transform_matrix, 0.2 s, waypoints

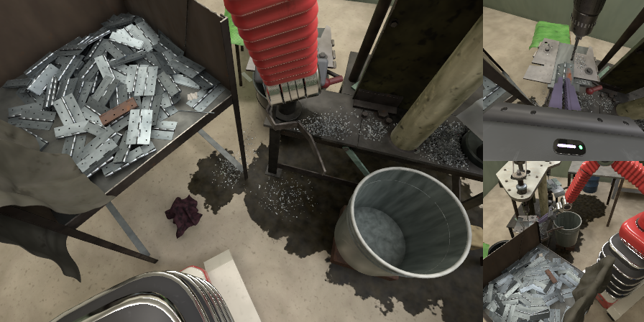R 506 -577 675, 61 -44 -66, -57 -82 1, 6. Camera 104 -286 1147, 44 -15 -89, -44 -89 -7
matrix: 0.542 -0.575 0.613 0.506 -0.375 -0.818 -0.436 -0.577 0.752 0.007 -0.659 0.675; gripper: 0.006

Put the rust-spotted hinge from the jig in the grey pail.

matrix: 0.542 -0.574 0.613 0.478 -0.375 -0.819 -0.435 -0.555 0.752 0.006 -0.659 0.681; gripper: 0.000
